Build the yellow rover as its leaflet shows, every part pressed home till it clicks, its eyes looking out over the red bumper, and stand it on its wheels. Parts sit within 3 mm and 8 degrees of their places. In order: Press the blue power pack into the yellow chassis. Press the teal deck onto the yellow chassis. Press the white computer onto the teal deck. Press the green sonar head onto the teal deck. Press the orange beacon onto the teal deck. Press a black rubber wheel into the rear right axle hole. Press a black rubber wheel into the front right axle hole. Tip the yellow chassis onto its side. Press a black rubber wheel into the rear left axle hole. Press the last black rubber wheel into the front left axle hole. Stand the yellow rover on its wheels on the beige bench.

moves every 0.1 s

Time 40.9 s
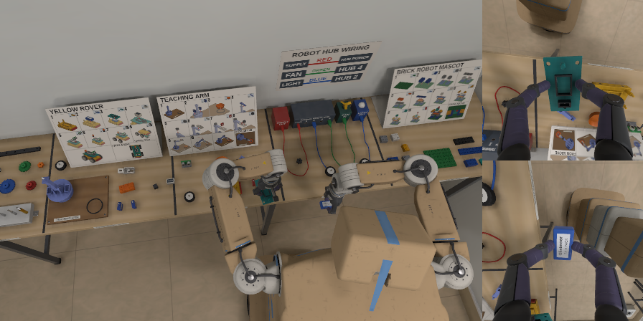C565 R588828358500600498510498400025t500480646i500521645e635734354 L526823369500600499405500470041t500529646i500472647e483730347

B515553503
B517560504
B518563505
B520569505
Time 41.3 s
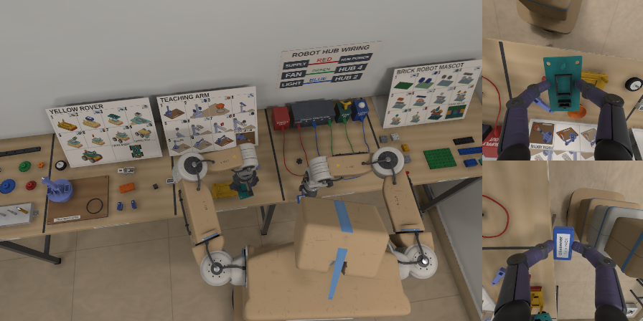C565 R564829365500600498511498401025t500480646i500521645e611734360 L501823375500600499405500469041t500529646i500472647e459730352

B521571505
B520570505
B520570505
B520570505
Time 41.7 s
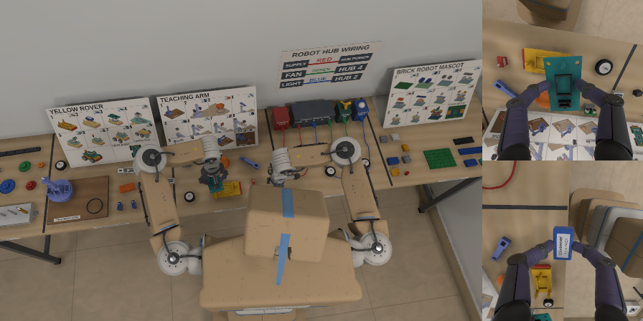C565 R533829372500600498512498401025t500480646i500521645e580734369 L470823382500600499405500467041t500529646i500472647e428730358

B519567505
B518563504
B516557504
B515551504
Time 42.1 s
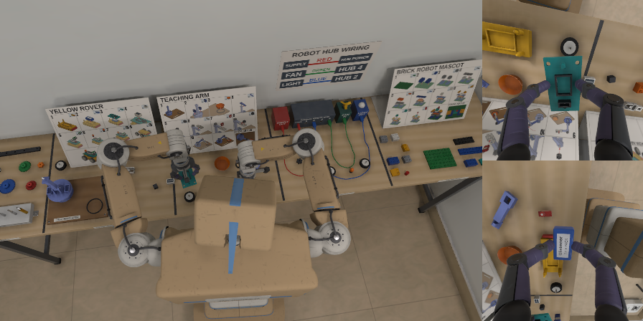C565 R505828379501600498513498401025t500480646i500521645e553734376 L442824387501600499406500466041t500529646i500472647e401730363

B512544503
B510536502
B508528502
B506520502
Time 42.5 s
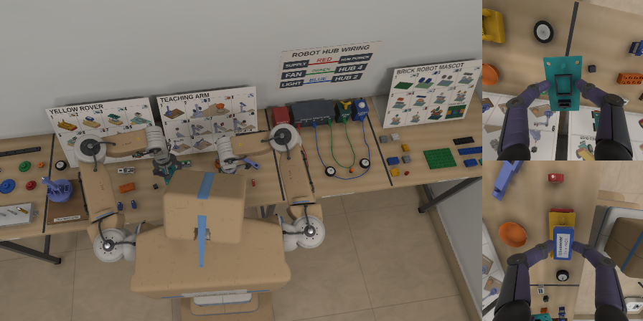C565 R488828382500600498514498401025t500480646i500521645e537734380 L426823390500600499406500466041t500529646i500472647e385730366

B503510501
hold
hold
L501498499
